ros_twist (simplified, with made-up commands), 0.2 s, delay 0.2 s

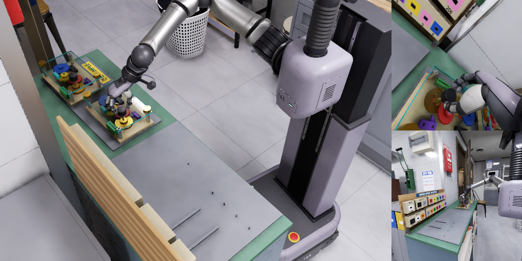R 550 -325 97, 0 0 -100, 99 -15 0, 32, tips 13 17 105, 21 61 106, 5 62 105, -8 34 49. Base. Camera 845 649 1054, -35 -58 -74, -85 52 0

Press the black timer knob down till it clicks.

twist: {linear: {x: -0.119, y: 0.041, z: 0.115}, angular: {x: 0.00, y: 0.00, z: 0.00}}
gripper: {position: 0.051}
thumb: {thumb_x: 0.000, thumb_y: 0.000, thumb_z: 0.000}
index: {index_x: 0.000, index_y: 0.000, index_z: 0.000}
middle: {middle_x: 0.000, middle_y: 0.000, middle_z: 0.000}
ring: {ring_x: 0.000, ring_y: 0.001, ring_z: 0.007}
cmd_vel: {linear: {x: 0.000, y: 0.000}, angular: {z: 0.00}}
